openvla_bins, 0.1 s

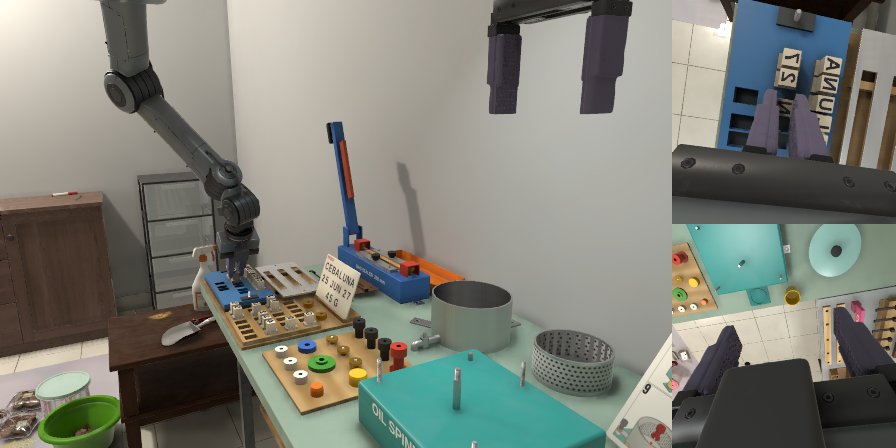R 190 -112 438, 2 97 23, 43 20 -88, 94. L -257 118 1234, -20 74 64, 90 -12 41, 16. Base. Camera 455, -2 -97 -23

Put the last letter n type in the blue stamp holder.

128 128 128 128 128 128 255 128 129 128 127 128 128 27 128 128 128
